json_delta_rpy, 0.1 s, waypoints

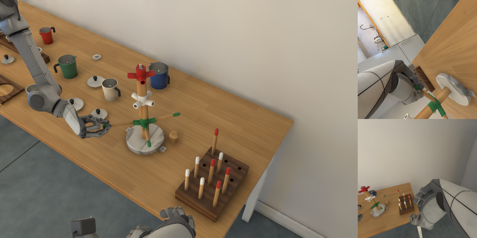R 466 -400 488, 5 64 -77, 100 -9 -1, 30, tips 15 28 134, 25 73 136, 7 74 135, -11 43 72. L 541 180 137, 95 -13 -27, 21 93 29, 2, tips 17 -40 134, 27 -57 136, 7 -59 136, -11 -43 62. Base. Camera 364 -648 1026, 35 60 -72, 88 -47 3

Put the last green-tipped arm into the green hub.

{"right": {"position": {"x": -1.4, "y": 0.0, "z": 0.3}}, "left": {"position": {"x": 3.7, "y": 2.7, "z": -0.8}, "rotation": {"roll": -1.0, "pitch": -0.9, "yaw": -2.3}, "grip": 0.00, "thumb": {"thumb_x": 1.9, "thumb_y": -11.3, "thumb_z": -3.8}, "index": {"index_x": -2.5, "index_y": 6.6, "index_z": -2.3}, "middle": {"middle_x": -0.3, "middle_y": 5.7, "middle_z": -2.7}, "ring": {"ring_x": 0.0, "ring_y": 0.1, "ring_z": 0.0}}}
